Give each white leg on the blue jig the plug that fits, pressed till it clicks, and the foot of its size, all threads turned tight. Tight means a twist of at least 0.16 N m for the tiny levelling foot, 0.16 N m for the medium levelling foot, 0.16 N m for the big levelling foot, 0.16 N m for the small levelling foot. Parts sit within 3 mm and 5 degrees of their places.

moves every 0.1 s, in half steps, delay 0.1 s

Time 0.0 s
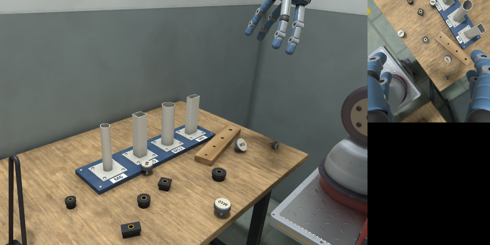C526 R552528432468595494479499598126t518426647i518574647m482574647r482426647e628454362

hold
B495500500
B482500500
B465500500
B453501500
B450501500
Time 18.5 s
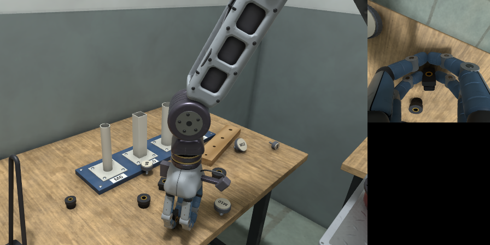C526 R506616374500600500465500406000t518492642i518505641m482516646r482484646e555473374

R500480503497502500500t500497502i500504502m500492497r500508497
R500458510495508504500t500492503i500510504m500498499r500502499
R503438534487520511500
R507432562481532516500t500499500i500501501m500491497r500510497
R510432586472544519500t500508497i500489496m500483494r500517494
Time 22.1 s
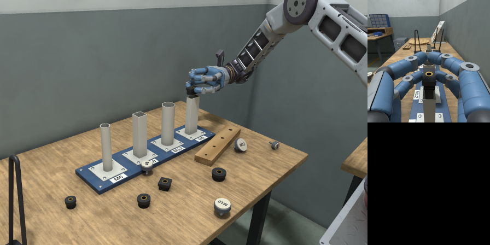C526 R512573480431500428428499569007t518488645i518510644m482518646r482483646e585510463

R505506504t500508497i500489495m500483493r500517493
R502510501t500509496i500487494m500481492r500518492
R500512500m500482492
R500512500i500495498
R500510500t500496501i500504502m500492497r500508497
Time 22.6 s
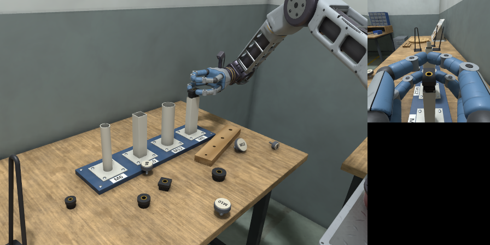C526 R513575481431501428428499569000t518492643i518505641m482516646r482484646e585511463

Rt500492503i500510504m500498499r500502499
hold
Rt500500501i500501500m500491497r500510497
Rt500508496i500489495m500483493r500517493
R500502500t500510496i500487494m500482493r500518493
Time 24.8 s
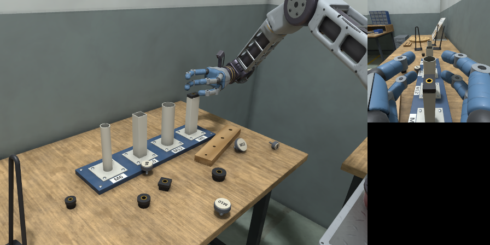C526 R513573481432505427427499568040t518472647i518528646m482528646r482472647e585509462

R498486503526480477500
R496490502533478475500
R495492504538476475500t500504500i500497500m500497500r500503500
R495490504540474475500t500506500i500495500m500495500r500505500
R495494504540474475500
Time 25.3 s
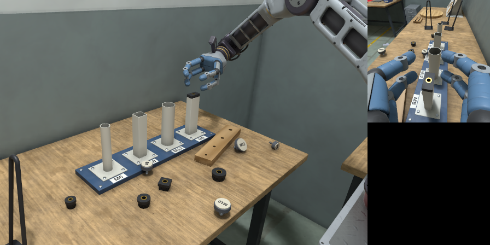C526 R513571482452540422414498551035t518475647i518526646m482526646r482474646e581502457

R493494503544474477500t500506500i500495500m500495500r500505500
R495498504546474481500t500506500i500495500m500495500r500505500
R496498502547474482500t500506500i500495500m500495500r500505500
R494498501549474483500t500506500i500495500m500495500r500505500
R494498501551474485500t500506500i500495500m500495500r500505500
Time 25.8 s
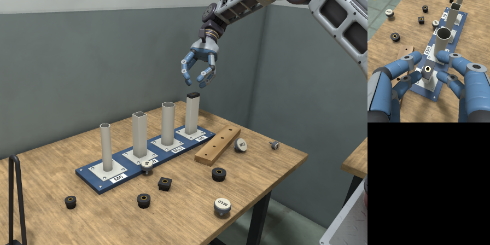C526 R513571483476572435405497532021t518483647i518520646m482520646r482480646e576496450

R496500499552472486500t500506500i500495500m500495500r500505500
R496502499553470489500t500506500i500495500m500495500r500505500
R496502499553470491500t500506500i500495500m500495500r500505500
R497502500551472495500t500506500i500495500m500495500r500505500
R497502498545474496500t500505500i500495500m500495500r500505500
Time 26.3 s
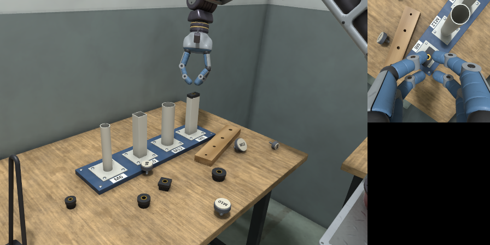C526 R512572484497597476400498503003t518493647i518512647m482512647r482488647e573481432

R498504499538478498500i500495500m500495500r500505500
R498504499530484499500i500495500m500495500r500505500
R500502500520488500500i500495500m500495500r500505500
R500502500513492499500t500503499i500497499m500498499r500502499
Rt500505498i500494497m500495498r500505498
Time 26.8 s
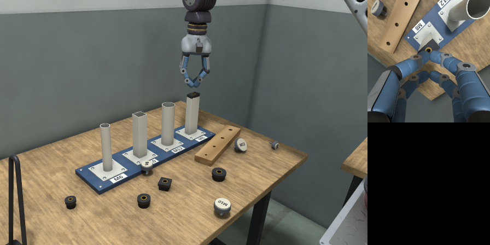C526 R512573485500600499401500489000t518495647i518508648m482507647r482493647e574474424

Rt500504498
Rt500504498i500494497m500495498r500505498
hold
R500506500
R498516499
R498522499
R498524499t500503498
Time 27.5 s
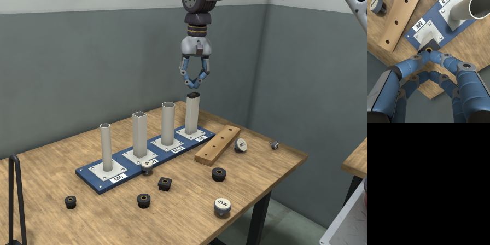C526 R511575484500600500401500488000t518496647i518508647m482506646r482494646e573475424

R500522500i500495498m500496498
R500522500
R500522500
R500530500t500518490i500474485m500475485r500525485
R500540500t500532477i500457465m500458465r500542465
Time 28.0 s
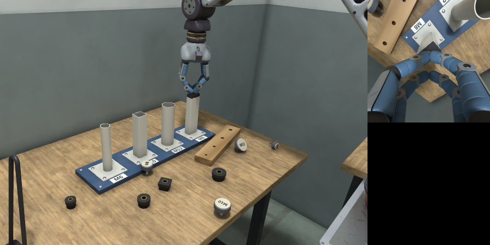C526 R511579484499600500401499488000t518495646i518508646m482506646r482494646e572476425

R500548500t500538468i500450451m500451451r500549450
R497550500t500538470i500450453r500548452
Rt500537471m500452453
R496538499t500533475i500453460m500455459r500545458
R496522499t500519489i500469481m500471480r500530480
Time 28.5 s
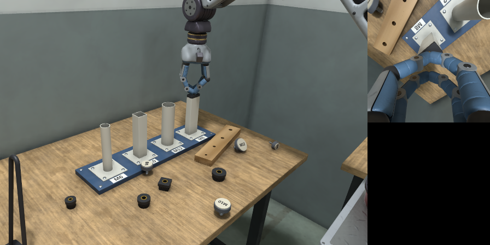C526 R512580485499600499401499488000t519498643i518506644m482504644r482496645e572477426

R496506499t500499501i500494499m500496498r500505498
R497490500t500492503i500504503m500506502r500494502
R500482500
hold
hold
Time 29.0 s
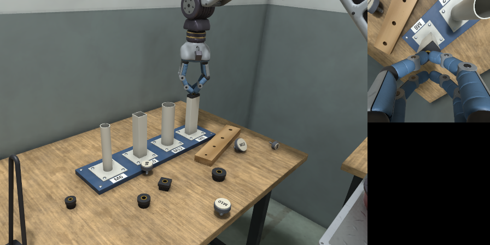C526 R511577484500600500401500488002t519491646i518509646m482509646r482491646e573475425

Rr500499500
Ri500501500
R500488497t500497500i500504500m500504500r500497500
R497468493503498502500t500493500i500507500m500507500r500493500
R492456477509494509500t500490500i500510500m500510500r500490500
R485458449516490516500t500490500i500510500m500510500r500490500
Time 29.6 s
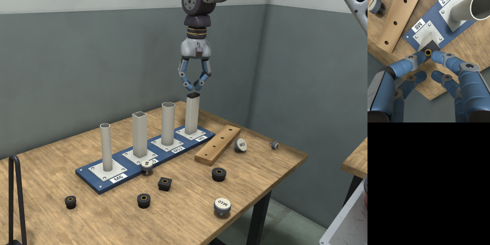C526 R511573484498600502401499487013t519486646i518514647m482514646r482486647e575472421

R476472421521488522500
R468492401525484528500r500496500
R464514393523480529500i500502500
R465526391522478528500
R464536395515478523500
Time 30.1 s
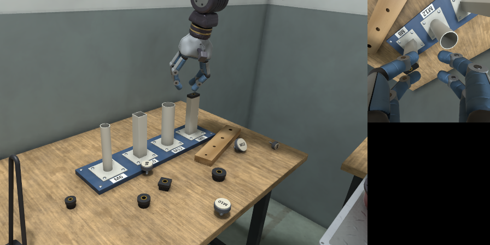C526 R504570464478596517405483474029t519477646i518522647m482522647r482478647e582461405

R462542399510478517500
R457550405504476505500
R458556408497476493500
R455564416493478483500
R453570422489480475500
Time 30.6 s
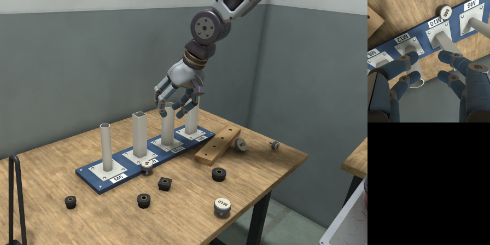C526 R494581439465592518414477454030t519477646i518523647m482523647r482477647e578460396

R452574436486482468500
R455574453484484464500
R461568472486488465500
R470560491488490472500
R480548500492494480500
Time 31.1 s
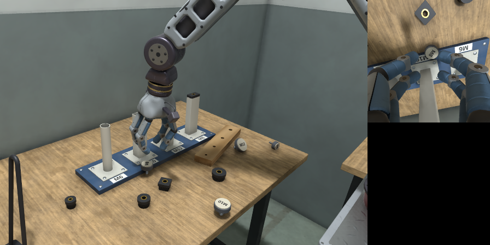C526 R482601423493600503418496443030t519477646i518523647m482523647r482477647e553478399

R489536505495498489500
R496522502
hold
hold
hold
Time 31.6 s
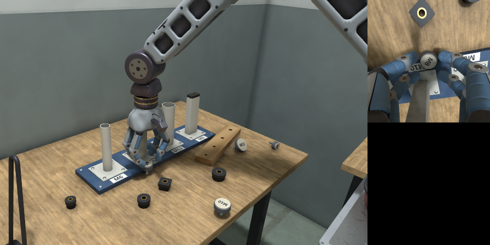C526 R481608423500600500419500441030t519477646i518523647m482523647r482477647e548484400

R500508500
R501518498
R501526498
R501524498t500501500i500498500m500498500r500502500
R500520500t500505500i500495500m500495500r500505500
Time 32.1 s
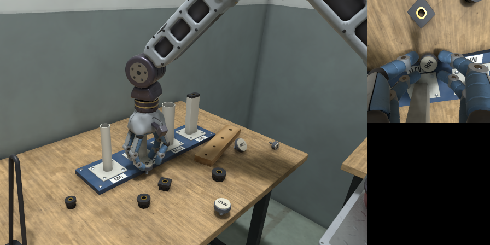C526 R481611423500600500419500441030t519477646i518523647m482523647r482477647e547485401

R500512500500498500500
Rt500505500i500495500m500495500r500505500
R500500500500500500500t500505500i500495500m500495500r500505500
R500500500t500505500i500495500m500495500r500505500
Rt500505500i500495500m500495500r500505500
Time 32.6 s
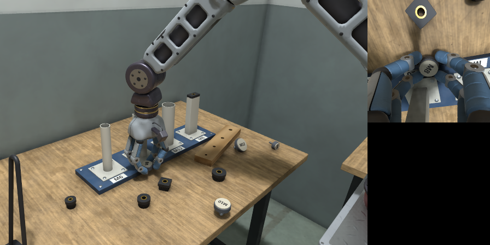C526 R481613423500600500420500441016t519484646i518516647m482516647r482484647e546486401

Rt500501500i500499500m500499500r500501500
Rt500505498i500492497m500492497r500508497
Rt500510495i500484493m500485493r500516493
Rt500513493i500479490m500480490r500521490
R500496500t500512494i500481491m500481491r500519491
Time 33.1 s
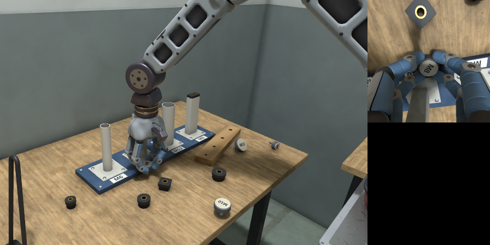C526 R481614423500600500419500441009t519488645i518512646m482513646r482487646e546487401

R503480500500498503500
R507458497503492507500t499511496
R517432497507480515500
R526414502511468523500
R536400521519454528500
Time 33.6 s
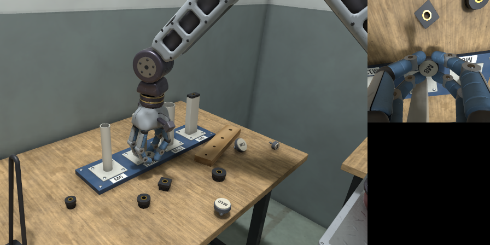C526 R484601423490599504428495431007t519489645i518512645m482512645r482487646e556475398

R542400540525444530500
R544408562530438524500
R543420578532436513500
R539432590530436499500
R539442597525436486500
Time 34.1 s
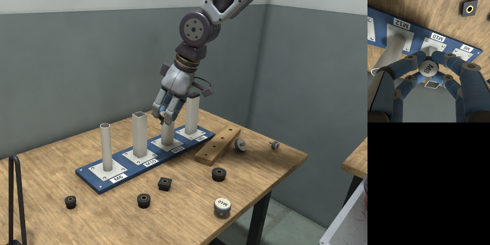C526 R494578440468594516474508404007t519489645i518512645m482512645r482487646e579460397

R536452607517436473500
R534460611507436463500
R529472607496442460500
R526482600488450462500
R522496585485462469500
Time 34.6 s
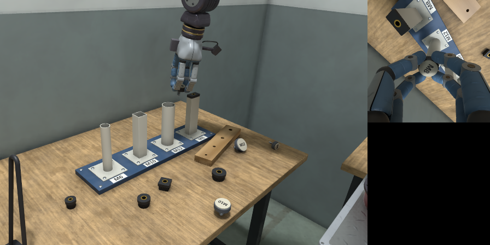C526 R502569464487599509525512404007t519489645i518512645m482512645r482487646e578463407

R516504566486472478500
R510512541492482487500
R505516524497490493500
hold
R500504503
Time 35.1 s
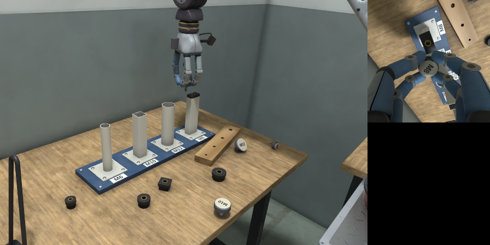C526 R506571477501600500544499410007t519489645i518512645m482512645r482487646e571473420

R500500500502500501500
R500500500
hold
R500500500
R509500504
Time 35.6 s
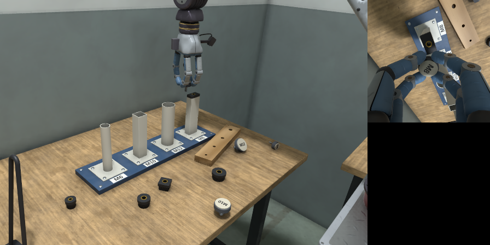C526 R506571477500600500544500410007t519489645i518512645m482512645r482487646e571473420

R519502508
R523502509
R520504510
R519506508
R515508506
